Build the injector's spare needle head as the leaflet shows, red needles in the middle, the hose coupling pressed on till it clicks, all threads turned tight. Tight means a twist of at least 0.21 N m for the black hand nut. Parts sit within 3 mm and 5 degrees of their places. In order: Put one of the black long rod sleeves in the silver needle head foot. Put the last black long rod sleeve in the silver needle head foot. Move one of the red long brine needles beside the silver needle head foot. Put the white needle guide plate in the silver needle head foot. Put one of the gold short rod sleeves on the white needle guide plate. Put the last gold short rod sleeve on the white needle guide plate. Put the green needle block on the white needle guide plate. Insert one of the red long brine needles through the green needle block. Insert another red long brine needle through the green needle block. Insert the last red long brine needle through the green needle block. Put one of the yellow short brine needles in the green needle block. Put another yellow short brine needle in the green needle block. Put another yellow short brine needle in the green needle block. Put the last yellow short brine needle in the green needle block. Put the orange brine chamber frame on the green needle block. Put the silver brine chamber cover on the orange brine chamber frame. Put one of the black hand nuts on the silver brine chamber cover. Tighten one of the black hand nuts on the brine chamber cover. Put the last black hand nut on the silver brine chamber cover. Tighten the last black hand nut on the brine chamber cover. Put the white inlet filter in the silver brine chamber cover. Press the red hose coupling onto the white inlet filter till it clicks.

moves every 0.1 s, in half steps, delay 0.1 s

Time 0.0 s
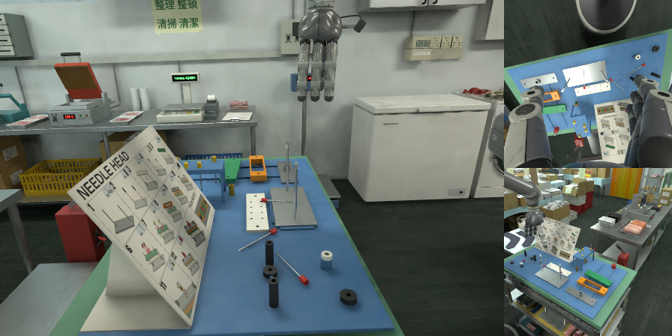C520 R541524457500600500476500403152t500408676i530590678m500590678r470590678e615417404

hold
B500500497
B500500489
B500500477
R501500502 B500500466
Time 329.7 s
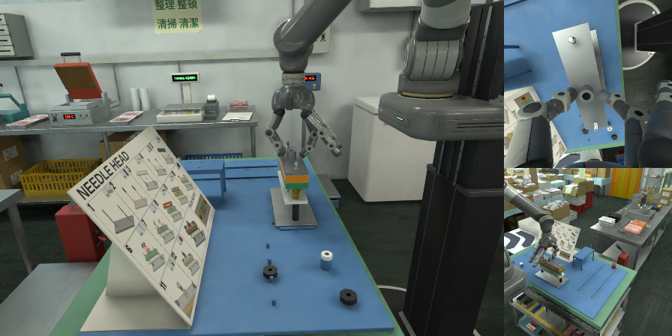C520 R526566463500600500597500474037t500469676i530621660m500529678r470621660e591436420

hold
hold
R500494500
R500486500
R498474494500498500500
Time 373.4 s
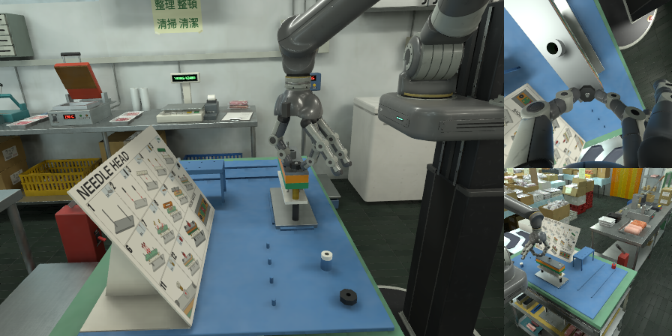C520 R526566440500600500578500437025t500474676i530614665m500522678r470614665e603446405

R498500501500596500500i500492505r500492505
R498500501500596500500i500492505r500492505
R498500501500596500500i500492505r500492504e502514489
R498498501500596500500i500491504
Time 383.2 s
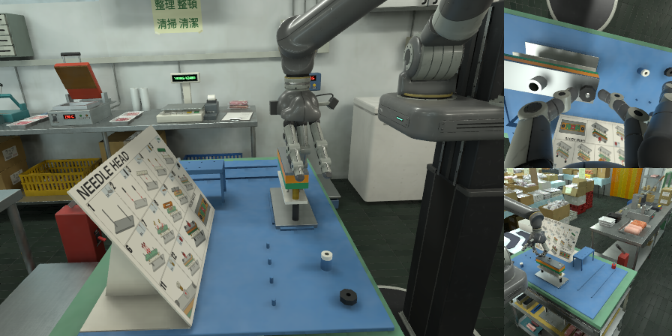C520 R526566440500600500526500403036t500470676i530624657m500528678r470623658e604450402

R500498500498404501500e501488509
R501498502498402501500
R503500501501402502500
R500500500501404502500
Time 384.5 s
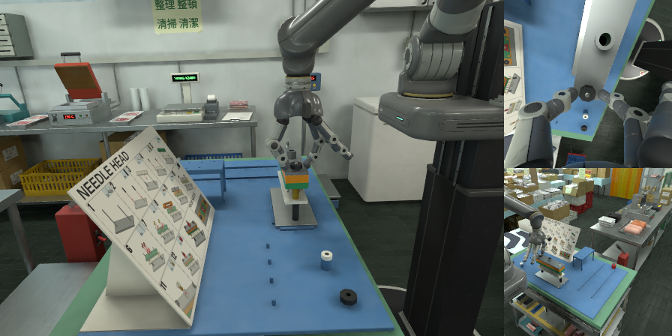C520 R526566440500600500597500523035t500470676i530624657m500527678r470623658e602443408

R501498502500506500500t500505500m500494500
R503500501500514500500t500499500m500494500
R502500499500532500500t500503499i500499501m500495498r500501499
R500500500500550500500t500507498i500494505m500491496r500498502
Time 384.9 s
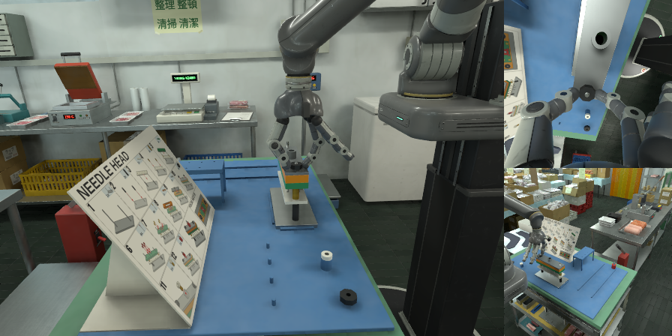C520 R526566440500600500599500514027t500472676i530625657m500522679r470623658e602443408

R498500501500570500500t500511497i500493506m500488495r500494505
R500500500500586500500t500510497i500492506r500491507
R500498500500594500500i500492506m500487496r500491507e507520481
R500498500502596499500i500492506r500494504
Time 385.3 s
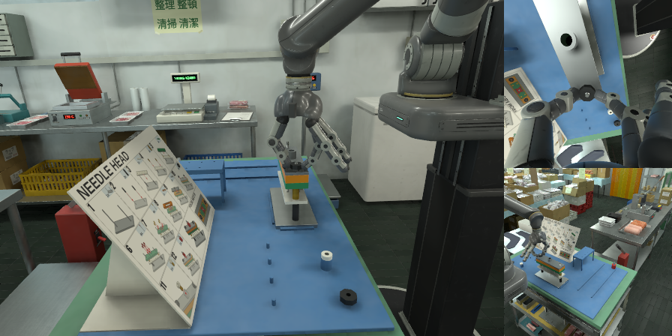C520 R526566440499600500591500458025t500473676i530616664m500521678r470613667e603445406

R500500500502598499500i500492505r500497502
R500500500500598500500i500492505
R500498500500596500500i500492505
R500498500500596500500i500492505
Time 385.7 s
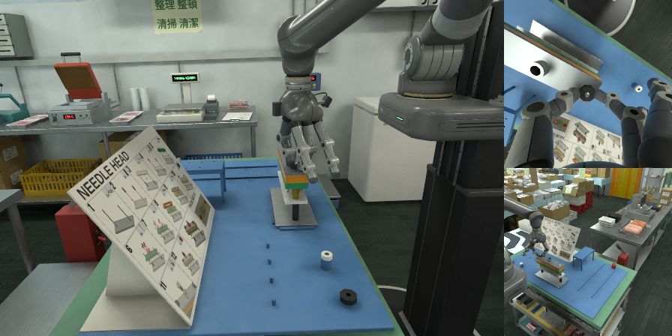C520 R526566440500600501538501408025t500473676i530607670m500521678r470606672e604449403

R501500502500598500500i500492504e501512490
R501500502500598500500
R501498502500596500500t500509497i500496502r500502498
R501500502498596501500i500496502e501510494
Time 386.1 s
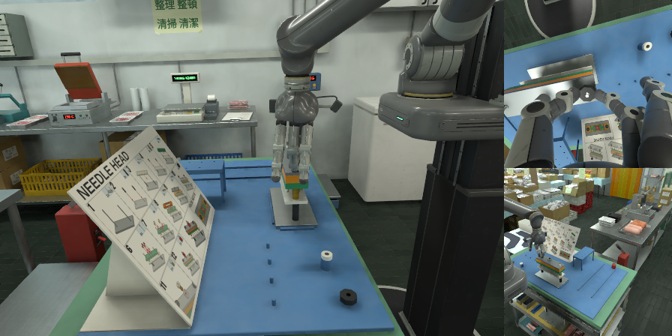C520 R525566440500600501465501406025t500474676i530598675m500521678r470606672e604451401

R501500502498598501500
R500498500500598500500
R500500500499596498500
R500500500499596498500e498508494
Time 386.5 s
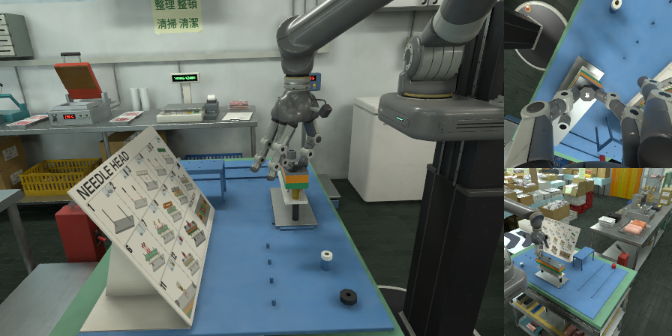C520 R525566440500600500411500455025t500474676i530595676m500521678r470602674e604453400

R500498500500574500500
R502498499500536500500
hold
R500500500
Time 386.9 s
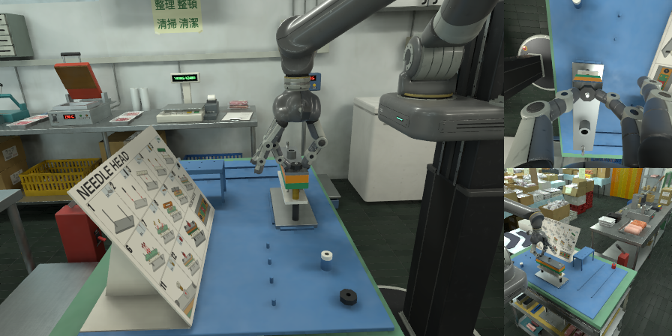C520 R525566440500600500400500497025t500474676i530595677m500522678r470602674e604454399

hold
Rt500504499m500493498r500503498
Rt500500501m500499500r500501500
Rt500498500m500502500
Rt500497500m500503500r500501499
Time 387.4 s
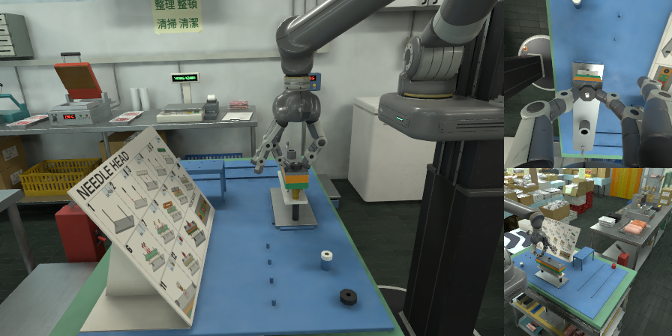C520 R525566440500600500400500496027t500473676i530595677m500523679r470601674e604454399

Rt500496499m500504499
Ri500502499m500504500
Rt500499500i500515492m500504500r500511493
Ri500519489r500516490
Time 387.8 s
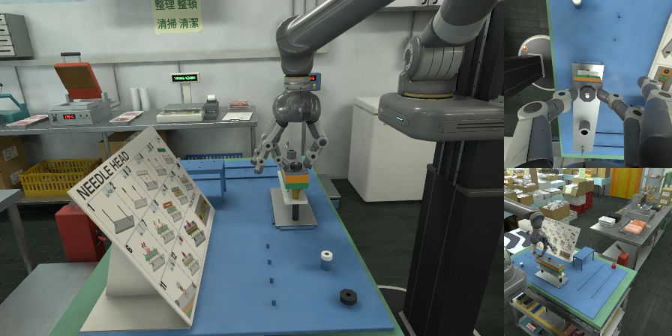C520 R525566440500600500400500496034t500469676i530596676m500527678r470602674e604454399

R500500500500494500500i500518489m500501500r500518487
R500500500500486500500i500515489r500512490
R500498500500470500500i500511491r500506495
R500498500500452500500i500508494r500505496
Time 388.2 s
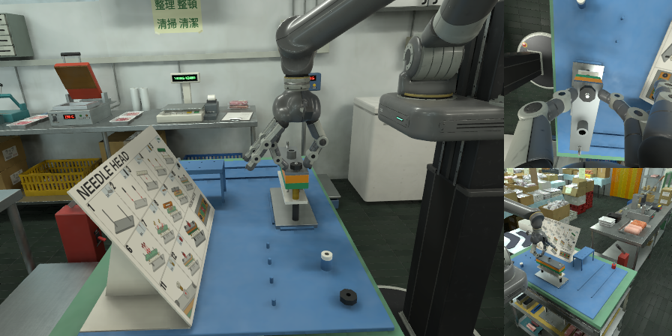C520 R525566440500600500401500488036t500469676i530618662m500528678r470619662e604454399

R500500500500434500500
R500500500500418500500i500502498r500504496e500498500
R502500499500408500500
R502500499500406500500r500504497e493460533
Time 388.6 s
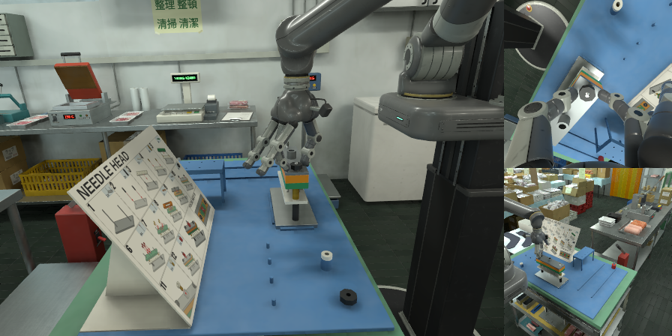C520 R525566440500600500422500438036t500470676i530624658m500528678r470622660e604453400

R503500501500404500500r500503497e488438554
R499498503500402500500
R500500500501402502500
R502500496501402502500
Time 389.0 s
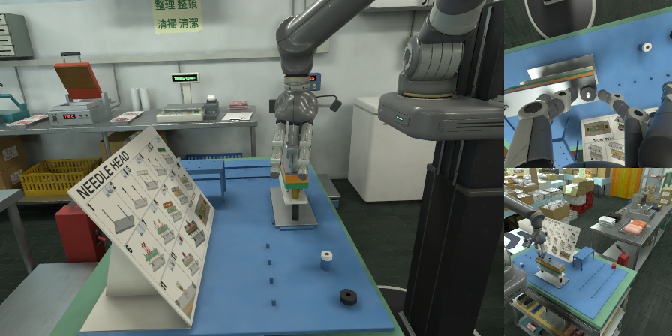C520 R526566440501600500484500401036t500470676i530624657m500528678r470624657e602444408

R502500499500402500500
R501500502500400500500
R501500502500400500500
R502498499500402500500
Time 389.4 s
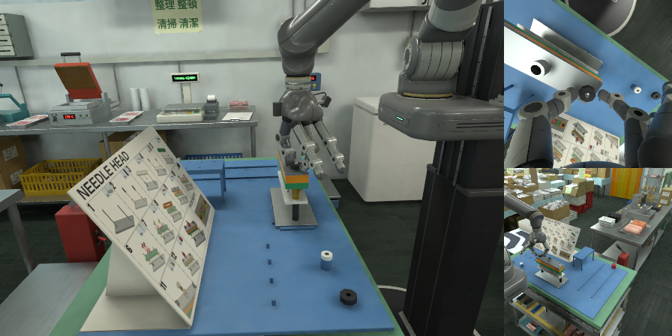C520 R526566440500600500557500418036t500470676i530624657m500528678r470624657e601440412

R501498502500402500500
R499500503500402500500
R499500503500402500500
R500500500500428500500
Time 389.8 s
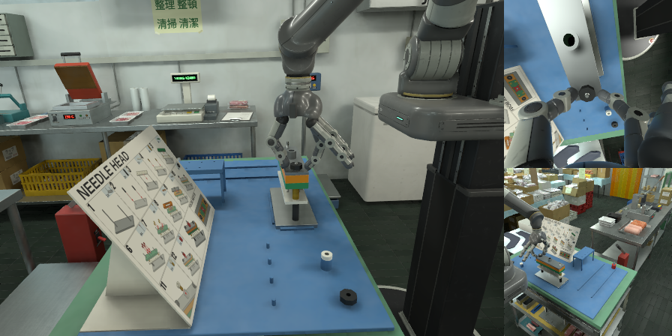C520 R526566440500600500598500480036t500469676i530624657m500528678r470624657e599435418

R500500500498470501500
R500500500498494501500
hold
Rt500501500m500499500
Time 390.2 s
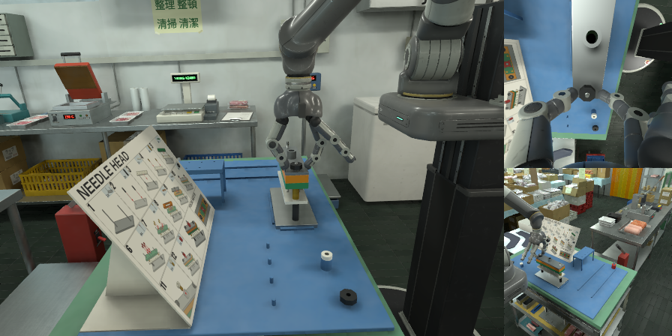C520 R526566440500600500600500503036t500470676i530624657m500528678r470624657e598433421

Rt500505500m500494500
R501498502503500501500
Rt500505500m500494500
R502500499t500500499m500494500
Rm500498500
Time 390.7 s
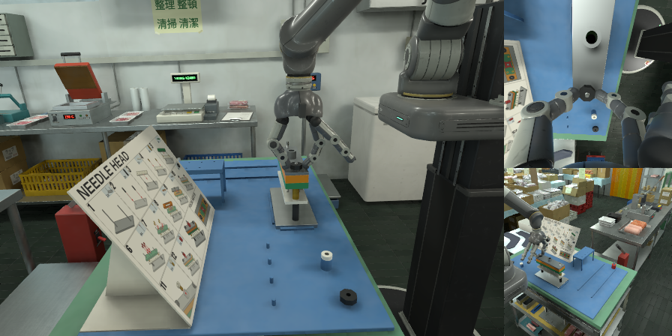C520 R526566440500600501600500503027t500472676i530624657m500523679r470624657e599433420

Rt500508497i500498502m500490496r500498502
R500500500500506500500t500515496i500495505m500481492r500493506
R500500500500516500500t500520494i500493506m500475489r500493506
R500498500500532500500i500492506r500492506
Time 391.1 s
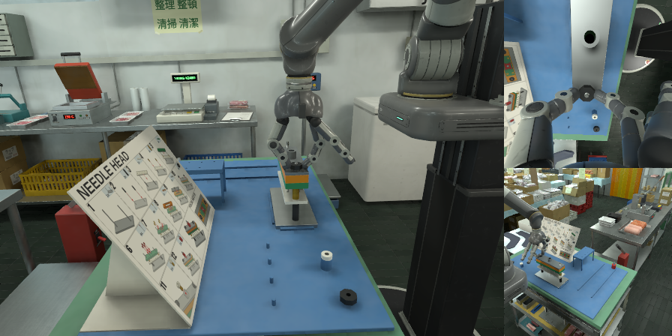C520 R526566440500600501600500500024t500473675i530622660m500521678r470620661e599433420

R500498500500550500500i500492506m500475489r500492506
R500500500500568500500i500492506r500492506
R500498500500582500500i500492505r500492505
R500498500500588500500i500492505r500492505
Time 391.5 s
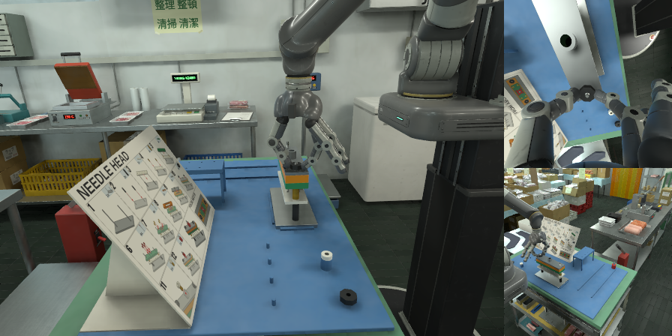C520 R526566440500600501591500458023t500474676i530612667m500521678r470611668e600435417

R500500500500590500500i500492505r500492505
R500498500500590500500i500492505r500492505
R500498500500588500500t500517494i500492504r500493504
R500500500498588501500
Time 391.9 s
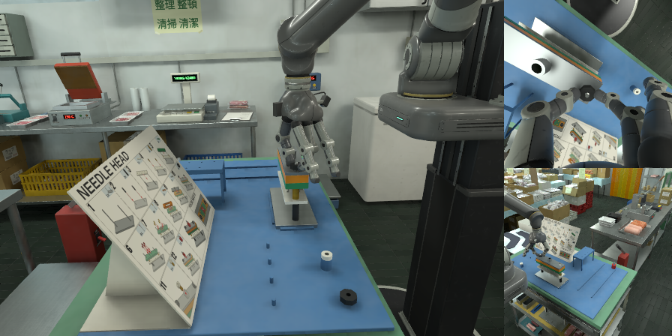C520 R526566440500600501544501410023t500474676i530602673m500521678r470601674e601439412

R501498502498590501500
R501498502500578500500i500497501
R500500500500560500500
R501498502500550500500
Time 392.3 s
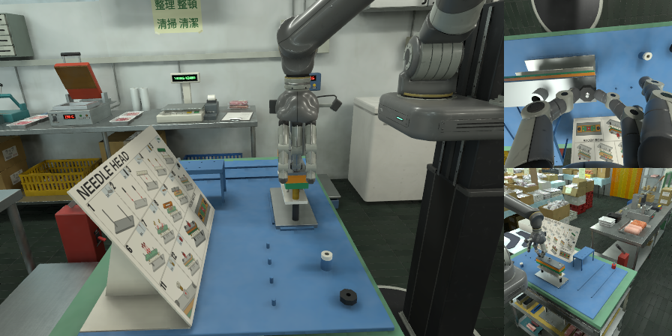C520 R526566440500600500484500401024t500474676i530596676m500521678r470598675e602443409

R501498502499546498500
R501498502499546498500e501512490
R501498502500546500500
R501498502500546500500
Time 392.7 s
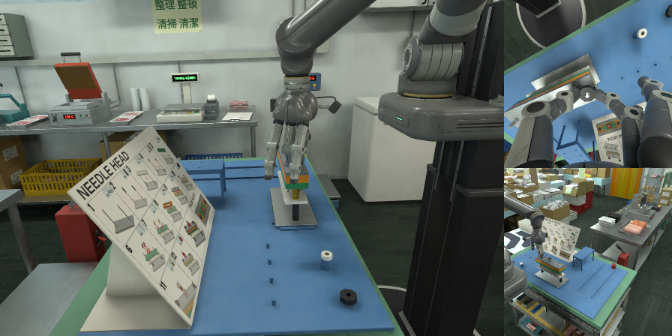C520 R525566440501600500451500413024t500474676i530595676m500521678r470598675e602445407

R501498502500546500500
R500498500500536500500
hold
hold
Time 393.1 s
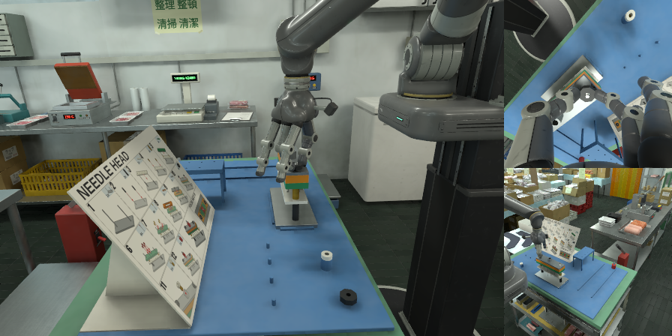C520 R526566440501600500429500430024t500474676i530595676m500521678r470598675e602446406

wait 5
Rt500512496m500481493r500499500
Rt500504499m500494498r500499500
Rt500499500m500501500r500501500
R501498502t500498500m500502500r500501500
Rt500497500m500503500
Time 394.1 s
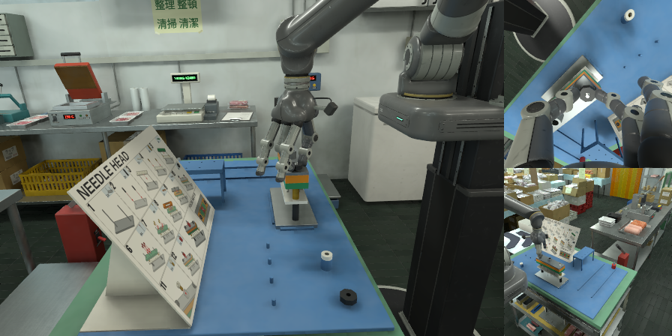C520 R526566440501600499429500430027t500473676i530595676m500523678r470598675e602446406

Rt500496500i500502499m500504500r500501499
Rt500495500i500515492m500506500r500513492
Rt500498500i500517491m500504500r500516490
Ri500516490r500516489
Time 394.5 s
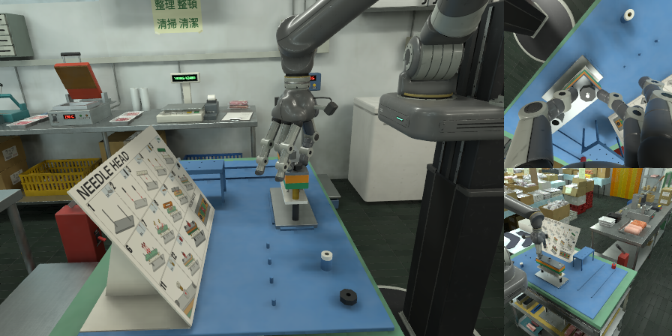C520 R526566440500600499429500430035t500469676i530599674m500527679r470602673e602446406

Ri500515489r500514489
Ri500512491r500511492
Ri500509493r500507494
R500498500
